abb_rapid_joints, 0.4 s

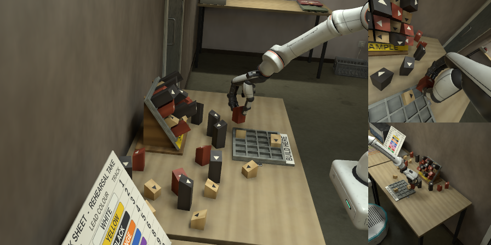R joints 45 15 114 -22 17 20, 490 -431 122, 1 0 -100, 60 -80 1, 34, tips 21 39 176, 33 94 178, 9 94 177, -14 61 80, -31 59 72. Torso joints 508. Base. Camera 698 1163 814, 1 -90 -44, -100 -4 6
MoveAbsJ [45.5,14.6,114.4,-22.5,16.7,20.2], vmax, fine, tool0;
g_MoveTo 33.6;
Set_thumb [21.4,39.3,175.8];
Set_index [33.5,94.4,177.6];
Set_middle [8.9,94.0,177.3];
Set_ring [-14.2,61.1,79.5];
Set_little [-31.2,59.3,72.4];
Set_torso [508.1];
Set_base [0.0,0.0,0.0];

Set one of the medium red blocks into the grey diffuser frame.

MoveAbsJ [40.8,10.4,118.6,-52.0,26.9,58.7], vmax, fine, tool0;
g_MoveTo 19.0;
Set_thumb [25.2,74.0,163.8];
Set_index [31.3,77.6,172.6];
Set_middle [8.0,76.2,170.3];
Set_ring [-14.4,61.5,79.2];
Set_little [-30.6,59.3,72.5];
Set_base [-0.2,-0.2,0.0];
